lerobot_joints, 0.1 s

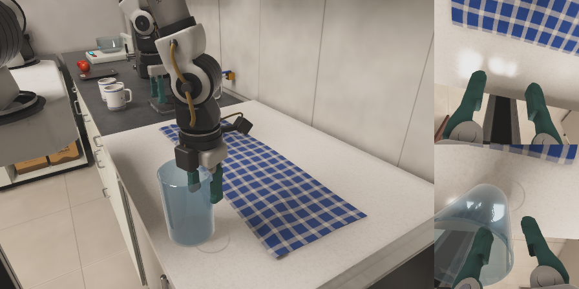R joints 16 32 -11 132 19 18 -63, 325 -309 119, 0 0 -100, 35 -94 0, 36. L joints 19 32 35 124 -34 33 41, 388 101 164, 0 0 -100, 0 -100 0, 48. Torso joints 850. Camera 148 -701 430, 41 79 -47, 87 -48 -5
{"right_j1.pos": 15.9, "right_j2.pos": 31.8, "right_j3.pos": -10.6, "right_j4.pos": 131.9, "right_j5.pos": 19.0, "right_j6.pos": 17.7, "right_j7.pos": -63.5, "right_grip.pos": 49, "left_j1.pos": 19.4, "left_j2.pos": 32.3, "left_j3.pos": 35.3, "left_j4.pos": 124.0, "left_j5.pos": -34.1, "left_j6.pos": 33.5, "left_j7.pos": 40.7, "left_grip.pos": 67, "t1.pos": 849.9}

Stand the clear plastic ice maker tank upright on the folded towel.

{"right_j1.pos": 15.8, "right_j2.pos": 31.8, "right_j3.pos": -10.7, "right_j4.pos": 131.7, "right_j5.pos": 19.0, "right_j6.pos": 17.9, "right_j7.pos": -63.4, "right_grip.pos": 0, "left_j1.pos": 19.4, "left_j2.pos": 32.3, "left_j3.pos": 35.3, "left_j4.pos": 123.9, "left_j5.pos": -34.1, "left_j6.pos": 33.5, "left_j7.pos": 40.7, "left_grip.pos": 67, "t1.pos": 849.9}
